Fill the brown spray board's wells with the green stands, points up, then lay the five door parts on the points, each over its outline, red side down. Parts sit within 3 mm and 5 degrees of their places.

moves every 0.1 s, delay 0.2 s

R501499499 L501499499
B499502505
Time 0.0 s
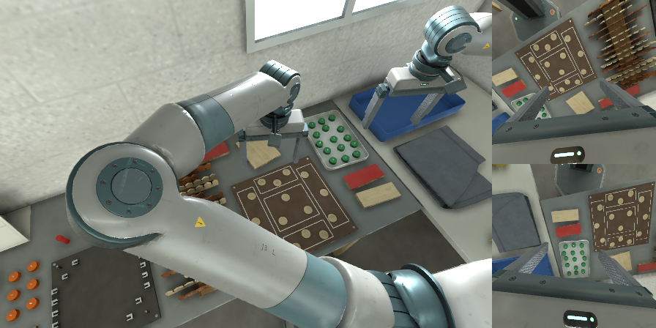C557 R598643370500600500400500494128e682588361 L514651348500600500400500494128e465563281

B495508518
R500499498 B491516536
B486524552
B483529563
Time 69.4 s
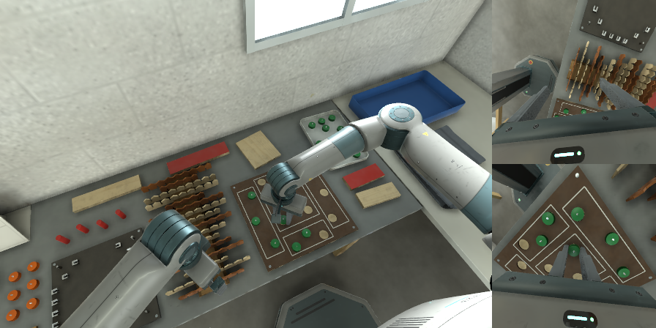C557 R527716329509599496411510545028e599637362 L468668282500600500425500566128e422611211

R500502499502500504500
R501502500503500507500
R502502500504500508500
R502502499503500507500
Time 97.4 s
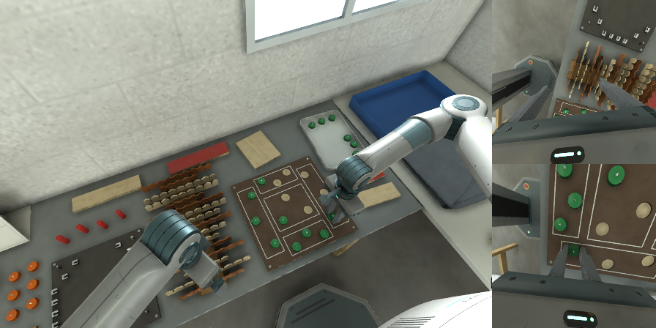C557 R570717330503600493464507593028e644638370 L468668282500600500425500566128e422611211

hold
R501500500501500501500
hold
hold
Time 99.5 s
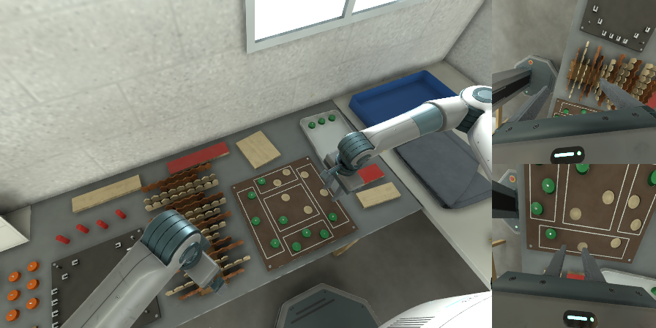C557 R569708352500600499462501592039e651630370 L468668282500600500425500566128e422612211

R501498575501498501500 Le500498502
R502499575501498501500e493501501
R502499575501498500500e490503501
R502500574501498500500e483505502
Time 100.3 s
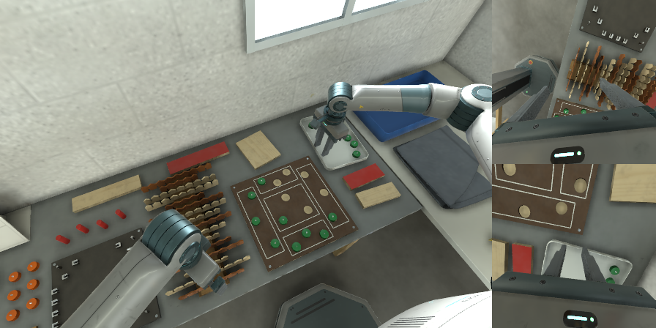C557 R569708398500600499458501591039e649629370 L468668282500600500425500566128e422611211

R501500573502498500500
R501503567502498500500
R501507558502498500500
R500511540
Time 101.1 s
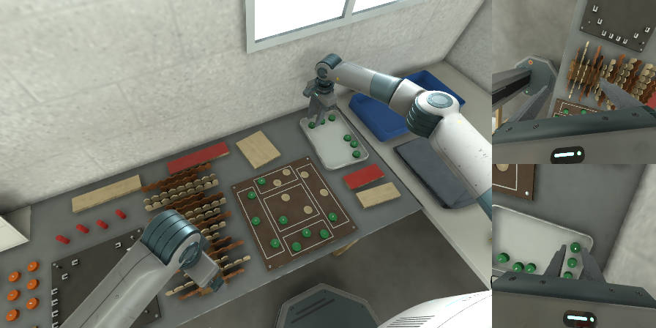C557 R568711434500600499455501589039e623633369 L468669282500600500425500566128e422611211

hold
hold
hold
hold
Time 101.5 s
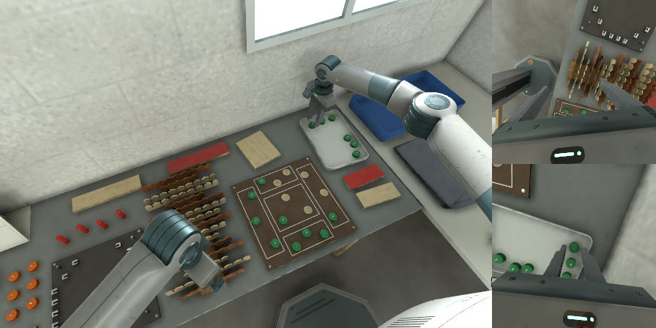C557 R569712435500600500455500589039e622634369 L468668282500600500425500567128e422611211

R501502499
R501506499
R501511499
R501513499
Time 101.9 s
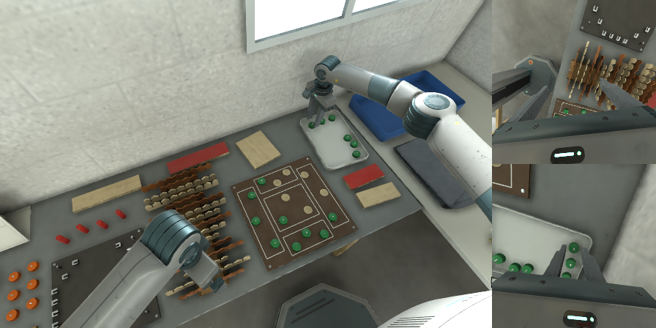C557 R568713435500600500455500589039e622634369 L468668282500600500425500566128e422611211

R502512499
R502509499
hold
hold
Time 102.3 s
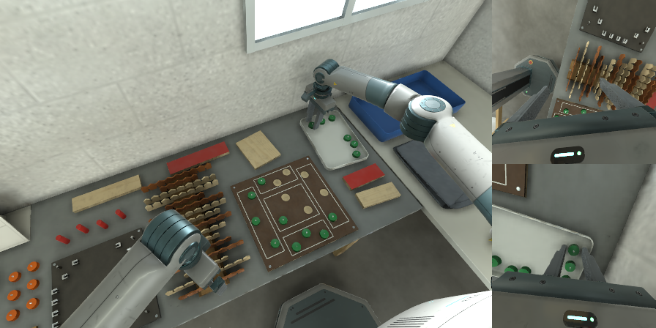C557 R568717435500600500455500589039e621636368 L468669282500600500425500566128e422611211

R501500499
R501499499500500500479
hold
hold
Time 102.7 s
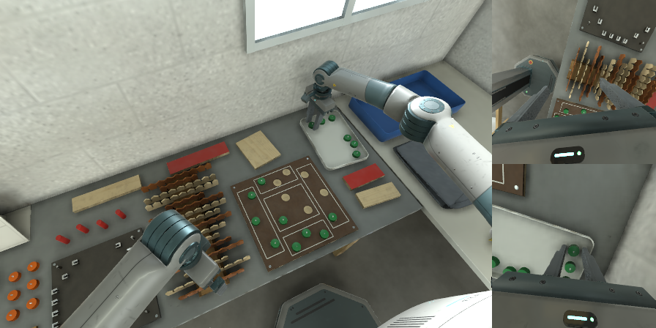C557 R568718435500600500455500589039e620637368 L468668282500600500425500566128e422611211

hold
R502498499
R502493499
R502487498
R501480495500499500500
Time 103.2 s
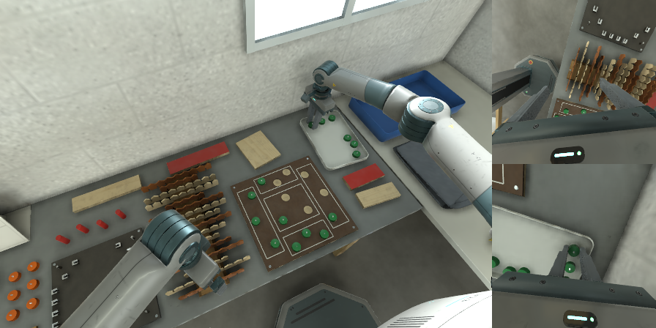C557 R568718435500600500455500589029e620637368 L468668282500600500425500566128e422611211

R499475489
R496473474499497500500
R493474458498496500500
R491480443498495500500
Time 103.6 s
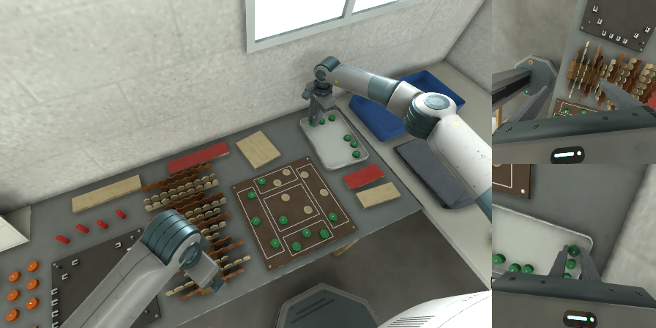C557 R568712434501600500454500589029e622634369 L468668282500600500425500566128e422611211

R489488432498495499500
R488494426497495499500
R487498424497495499500
R486499424497495499500
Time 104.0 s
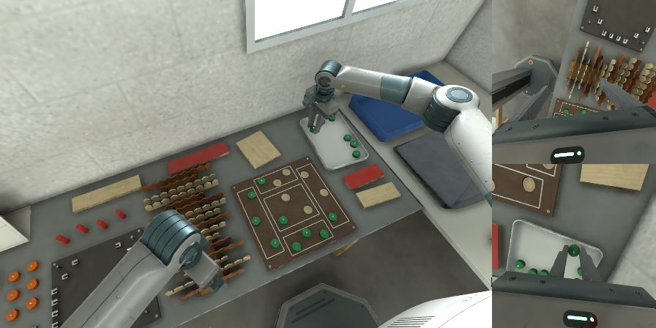C557 R565706417501600500449501586029e633630370 L468668282500600500425500566128e422611211

R486500424497495499500
R486500423497495499500e501499500
R486500423497495499500e497499500
R486499424497494499500e491498501
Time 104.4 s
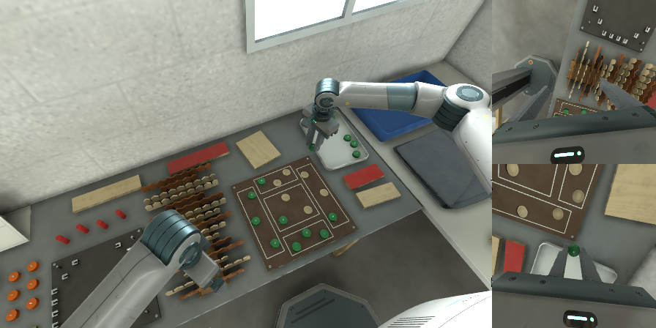C557 R561706395503600498445503583029e640629370 L468668282500600500425500566128e422611211

R486500424497494499500 Le500502502
R486500424496494498500
R486499424497495499500
R486501424497495499500
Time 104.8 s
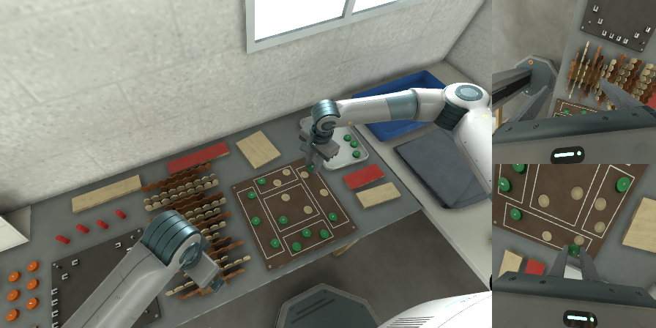C557 R556706371504600496440506580029e639628370 L468669282500600500425500566128e422612211

R487504427497495499500
R489511438497495499500
R492518451498496499500
R496521469498497499500
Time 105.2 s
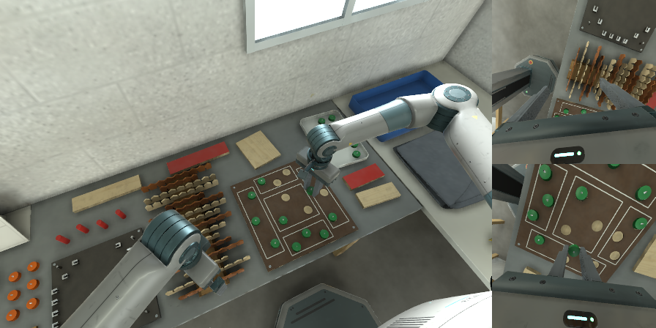C557 R552707349506600494436508576028e632628370 L468668282500600500425500566128e422611211

R498520482
R500514493
R501510497
hold
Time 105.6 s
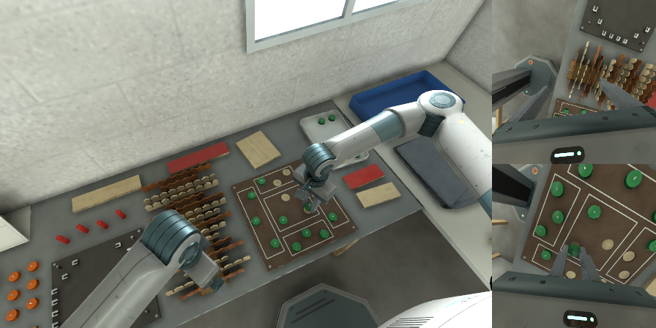C557 R550713339507599492434511574028e626633369 L468669282500600500425500566128e422611211

R501502499
hold
hold
R501501499
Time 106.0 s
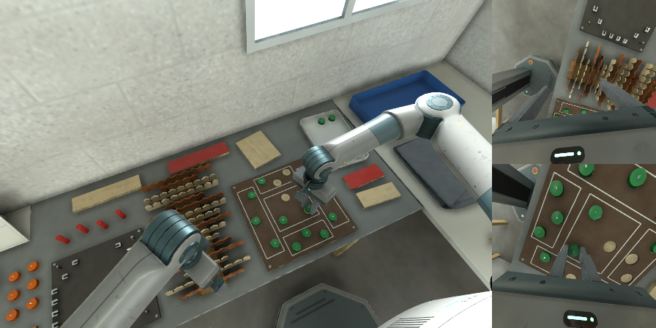C557 R550715338507599492433511574028e625635369 L468668282500600500425500566128e422611211

R501502499
R501503499
R501503500501500501500
R501503500502500502500
R500502500504500504500
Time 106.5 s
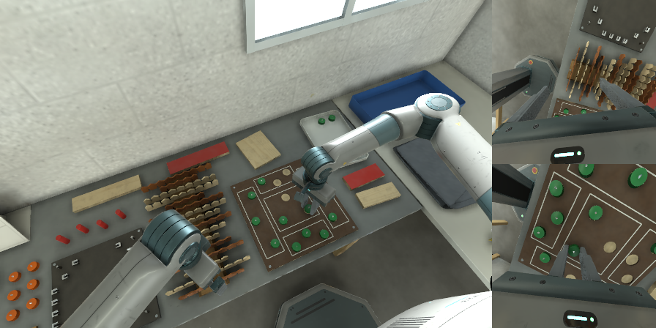C557 R550716338507599492433511574028e625635369 L468668282500600500425500566128e422611211

R501502500506500505500
R501502500507500506500
R502502499506500505500
hold
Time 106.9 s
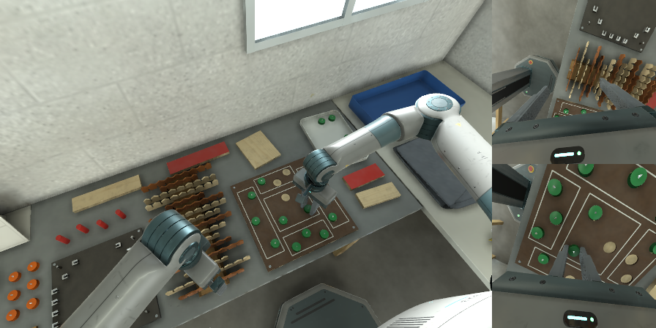C557 R550717338503600496433505574028e627636369 L468668282500600500425500566128e422611211

hold
hold
hold
R501500499500500500514
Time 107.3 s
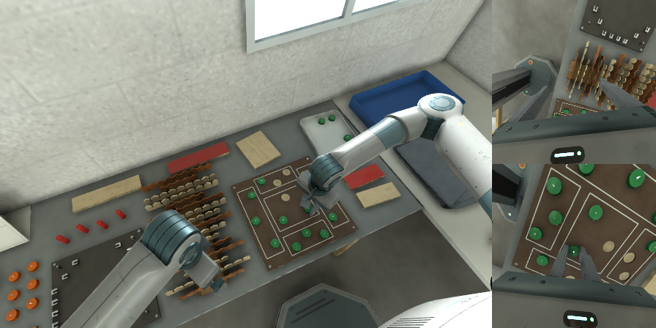C557 R550717338500600500433500574028e628636369 L468668282500600500425500566128e422611211

hold
hold
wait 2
R501494500
R502489501500499500500
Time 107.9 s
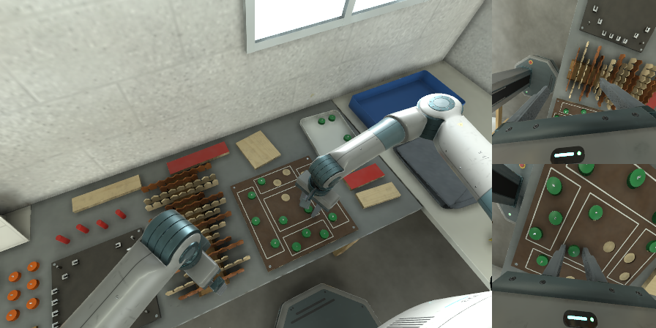C557 R550717338500600500433500574042e627636369 L468668282500600500425500566128e422611211

R507481505500497500500
R513477511500494500495
R525476523500490500500
R536480534500487500500
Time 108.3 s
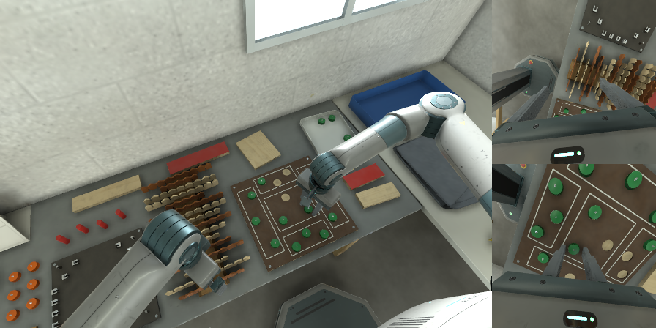C557 R551713340500600500431500573037e629633370 L468669282500600500425500566128e422611211

R546486544500485500500
R551492549500484500500
R554497551500483500500
R555498551500483500500e558493492
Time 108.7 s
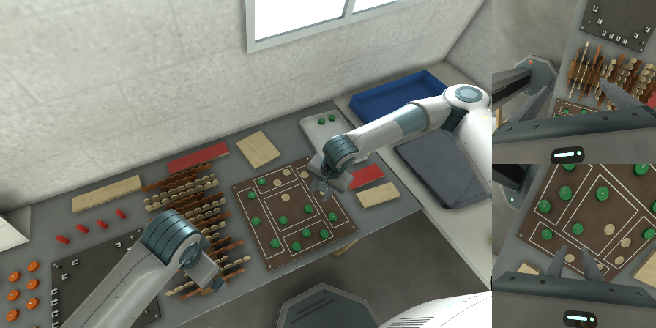C557 R561708350500600500423500563037e640630370 L468668282500600500425500566128e422611211

R555499552500483500500
R555499552500483500500
R554499552500483500500
R554499551500482500500
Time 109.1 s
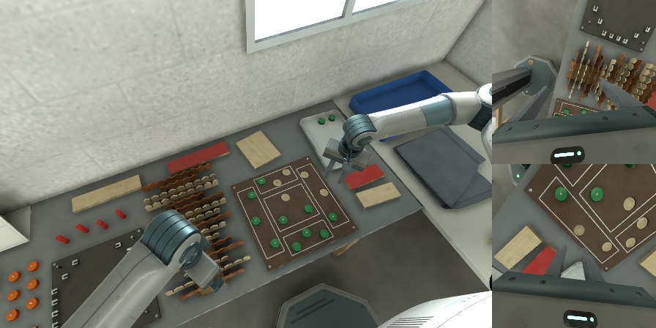C557 R577708366500600500413500548037e659628368 L468669282500600500425500566128e422612211

R554500552501482500500
R554500551501483500500e534498487
R549504547501484499500e527500489
R543507540501486499500e521500491
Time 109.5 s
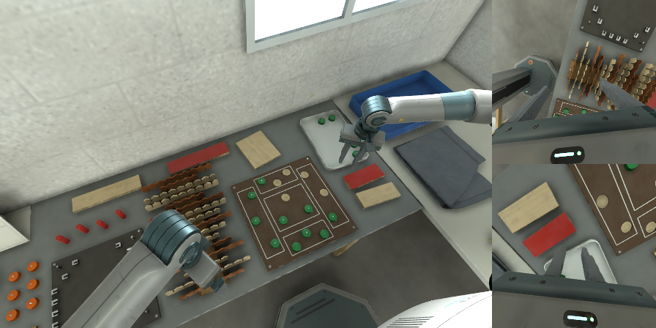C557 R593708382499600500405499531037e674627364 L468668282500600500425500566128e422612211

R530511527501490499500
R518512516500493500500
R508509507
hold
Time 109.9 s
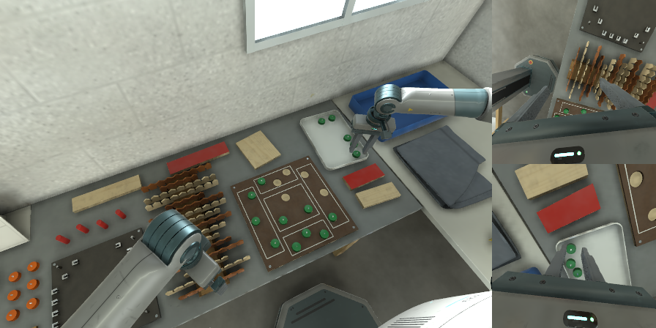C557 R606711395500600500401500517037e683628361 L468668282500600500425500566128e422612211

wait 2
R501499499
hold
R501500499
R501503499
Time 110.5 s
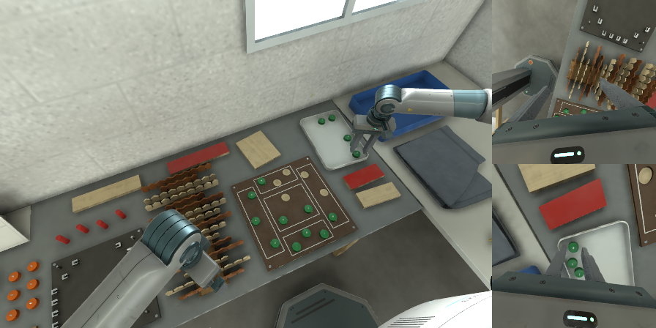C557 R607712396500600499401500515037e683629361 L468668282500600500425500566128e422611211

R501506499
R501511499
R501513499
R501512499
R501509499501500500500
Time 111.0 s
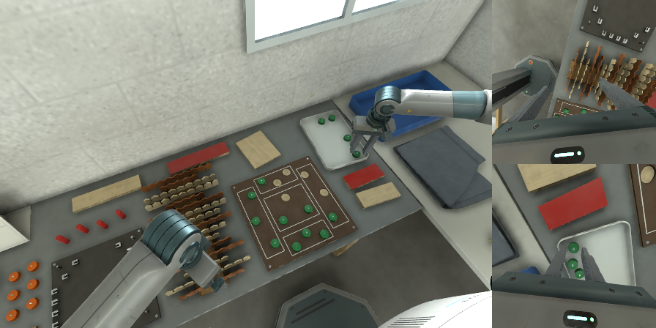C557 R607714396500600500401500515037e683629361 L468668282500600500425500566128e422611211

hold
hold
hold
R501500499500500500481
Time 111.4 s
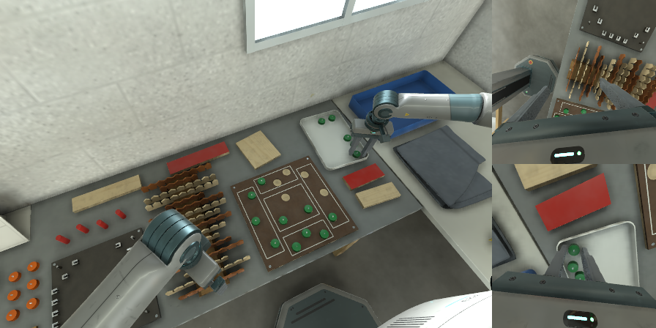C557 R607718396500600500401500515037e683631361 L468668282500600500425500566128e422611211

hold
hold
hold
R500498499
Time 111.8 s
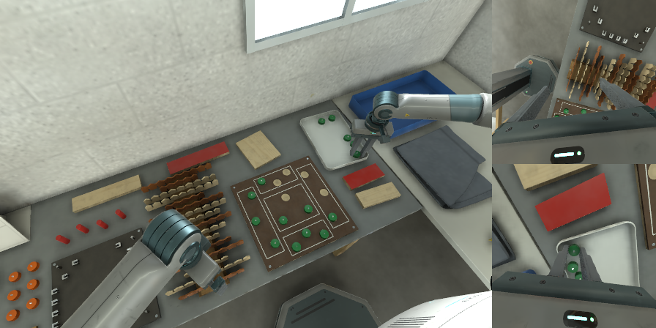C557 R607718396500600500401500515029e683631361 L468668282500600500425500566128e422611211

R500494499
R500487499
R497480498
R492474495
R479473487500500501500
R465474478
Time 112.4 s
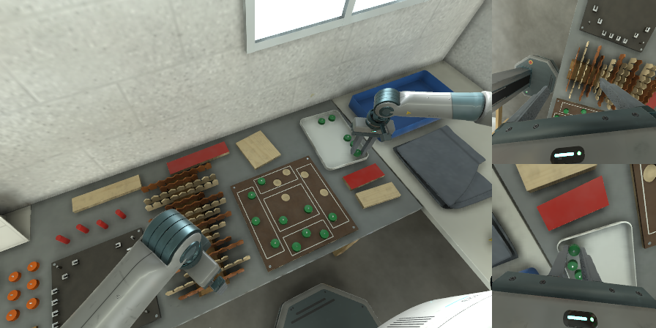C557 R606714396500600500401500515029e683630361 L468668282500600500425500566128e422611211

R451481470500500502500e470491513
R441488465500500502500
R437494462500500503500
R435498461
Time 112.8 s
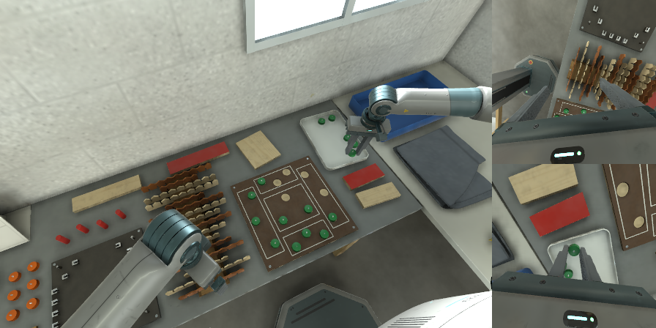C557 R593707388498600500401498515029e675626364 L468668282500600500425500566128e422611211

R435499461500500503500
R435499461500500503500
R435499461501500503500e442501511
R435499461501500503500
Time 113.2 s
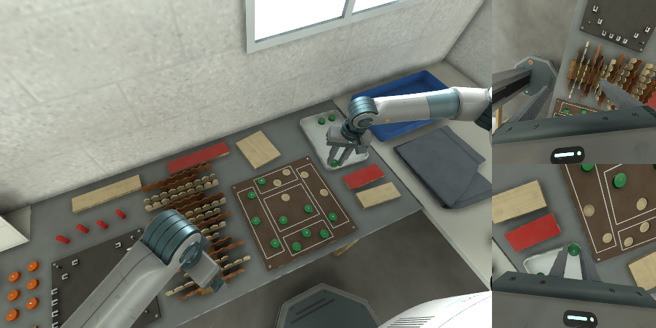C557 R576706377496600501401496515029e664627367 L468668282500600500425500566128e422611211

R435499461501500503500
R435499461500500503500
R436501461500500503500
R438504462500500503500
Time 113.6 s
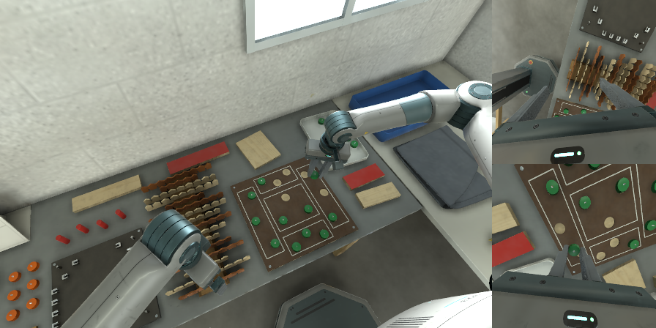C557 R555706365494600502401494515029e646627370 L468668282500600500425500566128e422612211

R447511467500500503500
R458518474
R474520483500500502500
R487519491
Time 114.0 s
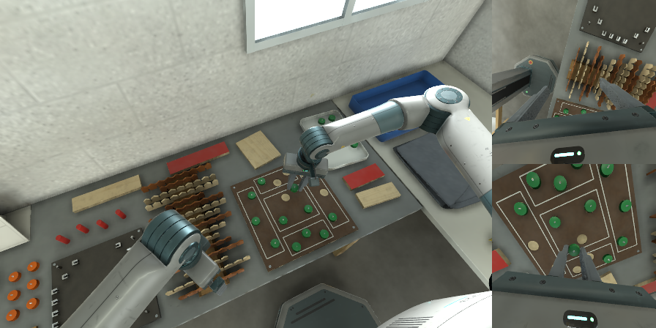C557 R537708354491600501402491515029e627629370 L468669282500600500425500566128e422612211

R495514496501500502500
R499510498
hold
hold
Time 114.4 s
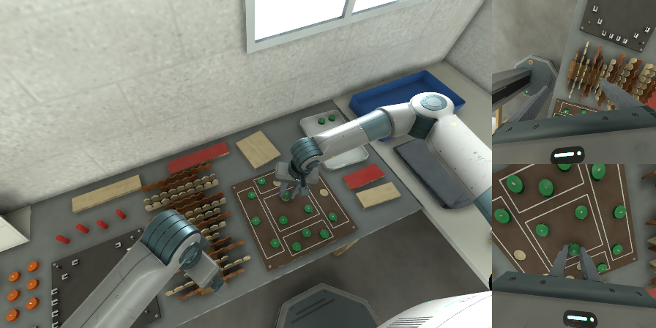C557 R531714351490599502402490516029e620634369 L468668282500600500425500567128e422612211

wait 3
R502500500
R502501501
R502503501
R502503500
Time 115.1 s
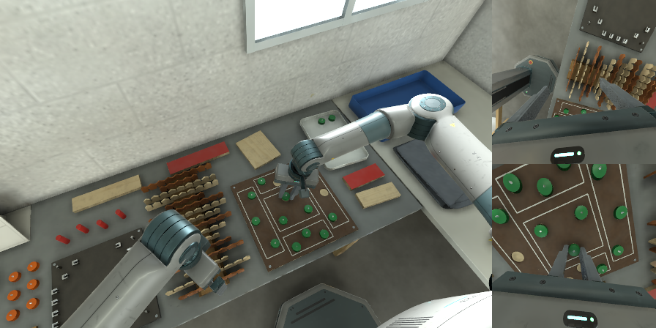C557 R531715351489599502402489515029e620635369 L468668282500600500425500566128e422612211

R502503499499500498500
R502502499499500495500
R501502499499500492500
R501502500499500491500
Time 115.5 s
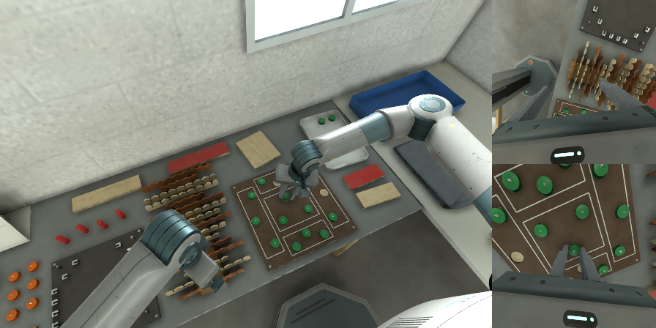C557 R532716351490599502402490515029e620636368 L468668282500600500425500566128e422612211

R500502500499500493500
hold
hold
hold
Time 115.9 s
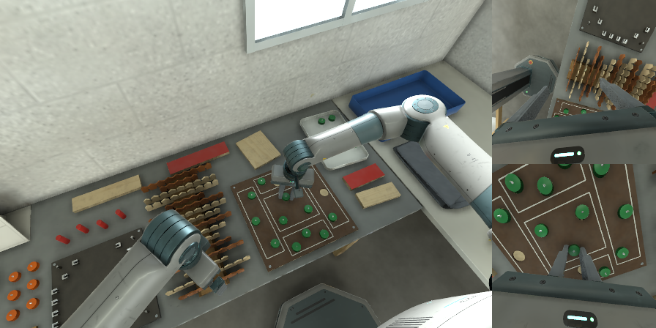C557 R532717351498600500401498515029e615635367 L468669282500600500425500566128e422612211

hold
hold
R502500499500500500513
hold
hold
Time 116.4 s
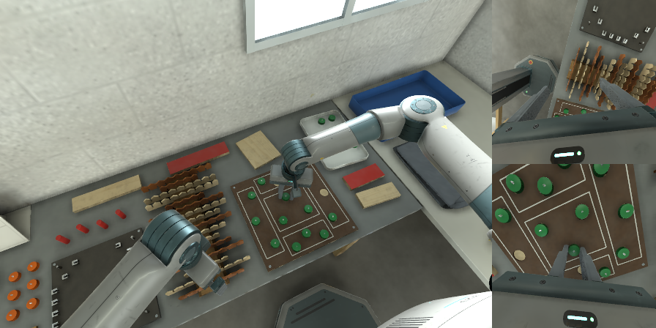C557 R531717351500600500401500516029e614635367 L468668282500600500425500567128e422612211

hold
R501496499
R501492500
R503485503500499500500
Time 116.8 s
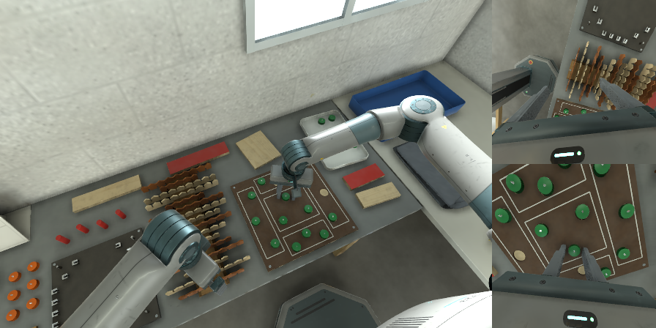C557 R532717351500600500401500516042e614635367 L468668282500600500425500566128e422612211

R506479508500498500500
R512476519500497500500
R520477534500496500500e523482505
R528482548500495500500
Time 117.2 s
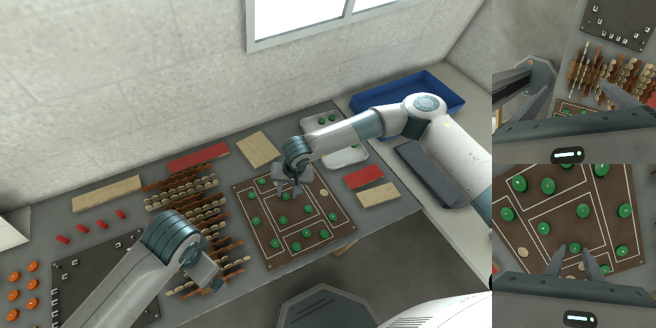C557 R532713353500600500401500514042e615633368 L468668282500600500425500566128e422612211

R534489557500494500500
R536494561500494500500
R537497562500494500500
R537499563500494500500
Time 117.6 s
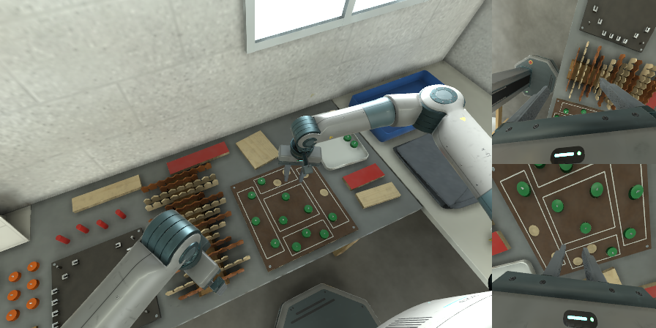C557 R540708367500600500400500509042e623628369 L468668282500600500425500566128e422612211

R537499563500494500500
R538499563501494500500
R538499563501494500500
R538499564501494500500
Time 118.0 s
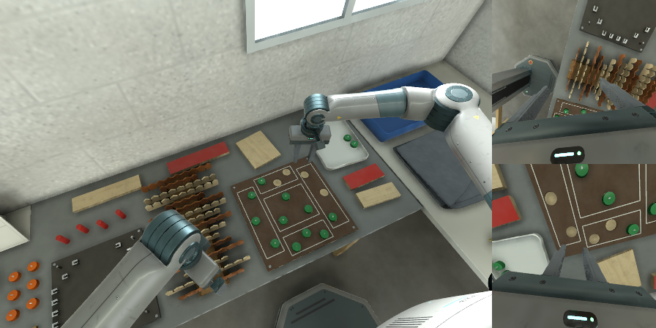C557 R551708387500600499400500502042e633628370 L468668282500600500425500566128e422612211

R537499564501494500500
R537499564501494500500
R537499563501494500500
R537499563501494500500
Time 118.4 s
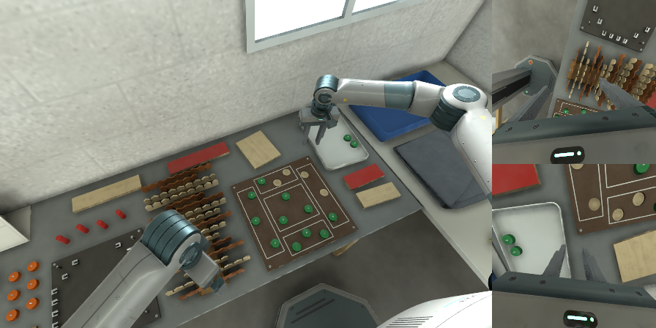C557 R562708407500600499400500496042e638629370 L468668282500600500425500566128e422612211

R537499563501493500500
R535502560501494500500
R531505553501494500500
R525509541
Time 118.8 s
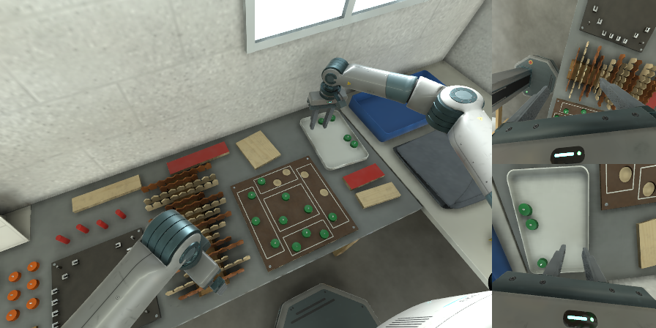C557 R572708427499600499401499489042e637630370 L468668282500600500425500566128e422612211

R516512526501497500500
R508511513
hold
hold
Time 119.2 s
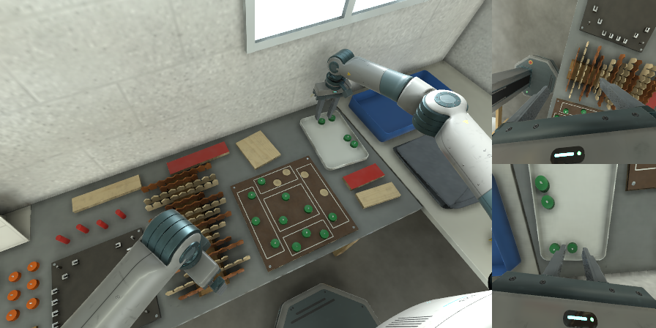C557 R580711440499600499401499485042e629633370 L468669282500600500425500566128e422612211

hold
hold
hold
hold
R502499498
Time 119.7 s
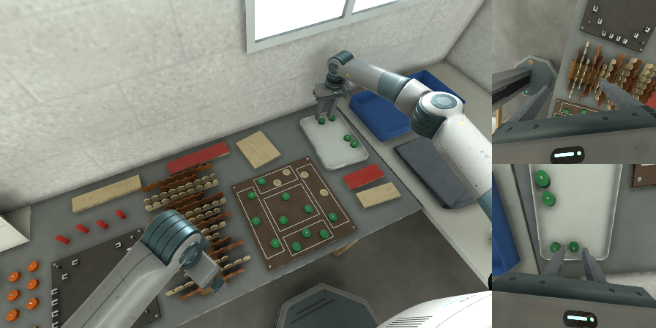C557 R580712440500600500401499484042e627634370 L468668282500600500425500566128e422612211

hold
hold
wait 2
R501503498
R501507498
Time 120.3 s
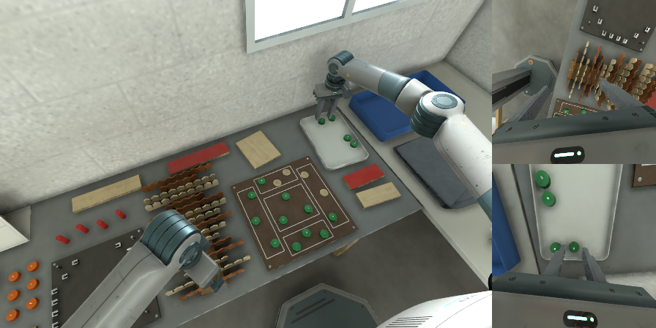C557 R580712440500600500401499484042e627634370 L468668282500600500425500566128e422612211

R502511498
R502513498
R502511499
R501509499
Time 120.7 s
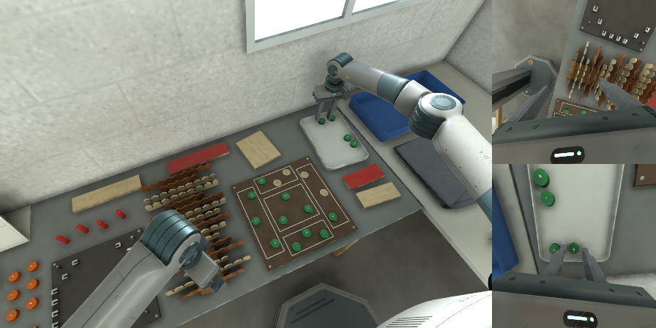C557 R580715440500600500401499484042e627635369 L468668282500600500425500566128e422612211

R501505499
hold
hold
R502499498501500500476
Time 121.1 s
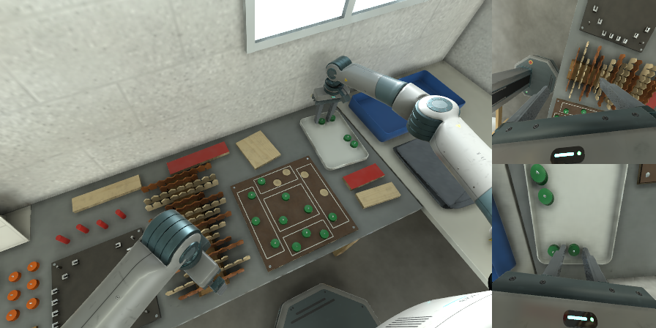C557 R580718440500600500401499484042e626637369 L468668282500600500425500566128e422612211

hold
hold
R502499499500500500500
R501498499
